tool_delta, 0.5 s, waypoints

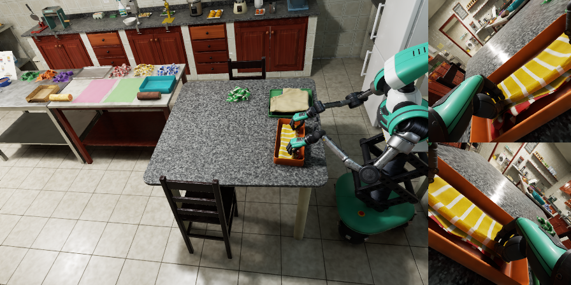R 395 1288 1454, -16 99 3, -97 -16 20, 0, tips 16 42 122, 22 58 125, 4 57 125, -13 58 122, -28 60 109. L 335 1283 1241, -16 99 5, 94 17 -29, 0, tips 13 -43 122, 21 -57 125, 4 -59 125, -12 -58 122, -28 -60 109. Base. Camera 2109, -9 68 73, 99 13 0

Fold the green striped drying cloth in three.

R500503500500500500521t499485502i499508500m500510501r500509500l500509500 L500497501500500500521t501516502i499490500m500492500r500491500l500491500 B500500500
